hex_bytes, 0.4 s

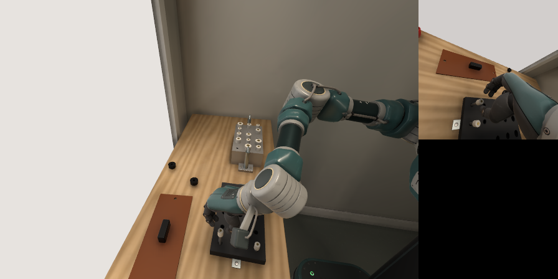R 24 472 279, 0 100 1, -81 -1 59, 29, tips 15 25 124, 24 69 125, 6 69 125, -10 40 66, -21 39 59. Base. Camera 1439, -1 59 81, 100 1 0

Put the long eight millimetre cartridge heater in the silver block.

80A7F2916800800800D1E7FF8408007FE78880B8007A8801800800800800800800800800800
